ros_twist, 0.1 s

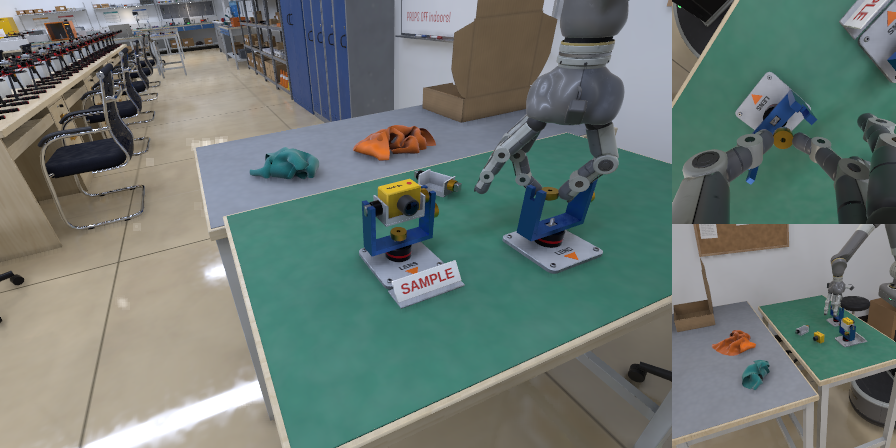R 492 34 110, 0 0 -100, 64 77 0, 22, tips 0 -25 175, 30 96 176, 0 20 178, -30 96 176. Camera 29 431 384, 85 -10 -52, -16 -98 -8

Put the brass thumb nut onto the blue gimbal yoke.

twist: {linear: {x: -0.029, y: -0.019, z: -0.078}, angular: {x: 0.02, y: 0.00, z: 0.61}}
gripper: {position: 0.007}
thumb: {thumb_x: 0.000, thumb_y: 0.000, thumb_z: 0.000}
index: {index_x: 0.000, index_y: 0.000, index_z: 0.000}
middle: {middle_x: 0.000, middle_y: 0.000, middle_z: 0.000}
ring: {ring_x: 0.000, ring_y: 0.000, ring_z: 0.000}
